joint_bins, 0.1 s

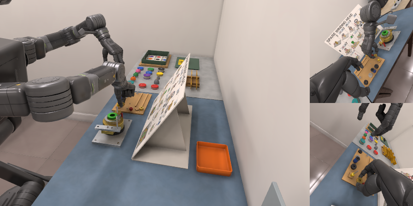R joints 105 9 -100 84 98 -44 -2, 495 139 47, 0 1 -100, 26 97 1, 7, tips 15 31 124, 16 60 125, 6 45 63, -10 42 56, -22 41 51. L joints 92 76 -60 121 94 -75 11, 434 275 161, 0 0 -100, -81 58 0, 61, tips 15 -9 124, 24 -85 126, 6 -85 125, -10 -40 66, -21 -40 59. Torso joints 194. Base. Camera 619 -703 533, 2 87 -50, 100 -1 3

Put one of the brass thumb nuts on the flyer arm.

130 131 132 130 132 123 123 0 128 128 128 128 128 128 128 128 128 128 128 128 128 128 128 128 128 128 128 128 128 128 162 128 128 128 128 128 128 128 128 128 128 128 128 128 128 128 128 128 128 128
